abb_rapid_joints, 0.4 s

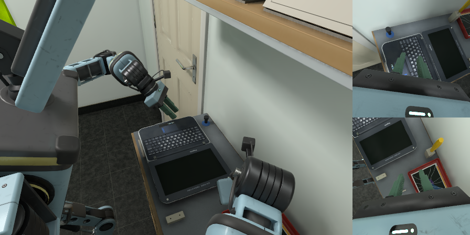R joints 116 64 -76 107 -76 76 -33, 513 -263 181, 20 43 -88, 96 -25 9, 40. L joints 100 49 -68 132 -122 77 49, 486 127 146, 54 -33 -77, -52 -86 0, 31. Torso joints 409. Base. Camera 290 -484 663, 24 72 -65, 94 -35 -3
T_ROB_R: MoveAbsJ [115.8,64.0,-76.3,107.5,-76.0,76.3,-33.2], vmax, fine, tool0;
T_ROB_R: g_MoveTo 39.8;
T_ROB_L: MoveAbsJ [99.9,49.2,-68.2,132.1,-121.6,77.4,49.1], vmax, fine, tool0;
T_ROB_L: g_MoveTo 31.0;
Set_torso [408.8];
Set_base [0.0,0.0,0.0];

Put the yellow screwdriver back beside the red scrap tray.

T_ROB_R: MoveAbsJ [113.6,79.0,-77.6,123.2,-85.2,58.1,0.1], vmax, fine, tool0;
T_ROB_L: MoveAbsJ [99.8,49.2,-68.3,131.9,-121.7,77.3,49.1], vmax, fine, tool0;
Set_base [0.1,0.1,0.0];
